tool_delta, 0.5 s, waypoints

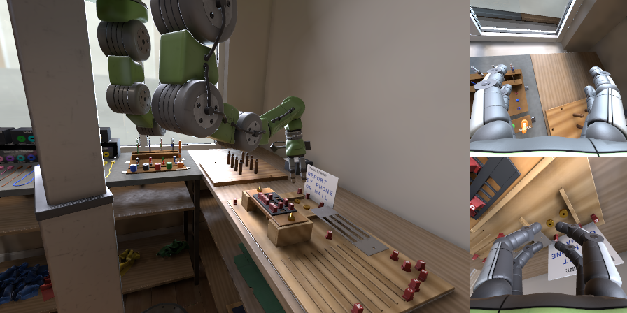R 254 290 773, 21 98 -6, 21 2 98, 21, tips 18 -19 147, 18 19 147, -18 18 146, -18 -18 147. L -272 73 1288, 10 62 78, 96 -26 8, 126, tips 18 74 147, 18 -74 147, -18 -74 147, -18 74 147. Base. Camera 425, 1 27 96, 100 -5 0

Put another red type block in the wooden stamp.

R476585585489510450501t500500500i500501500m500500500r500500500 L500501501 B500500500
